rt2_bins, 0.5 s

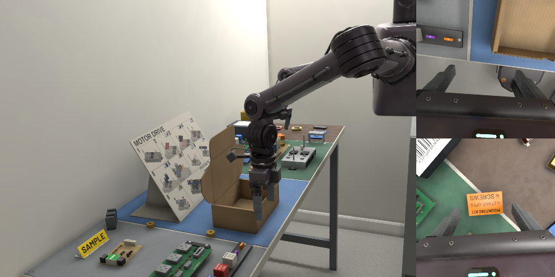R 598 -485 59, 22 -22 -95, -70 -71 0, 95. L 390 437 102, 0 0 -100, 0 -100 0, 110. Base. Camera 77 1441 616, 41 -87 -28, -91 -40 -8

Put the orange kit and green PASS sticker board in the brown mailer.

0 135 122 99 128 129 126 42 128 128 128 128 128 128 0 128 128 128
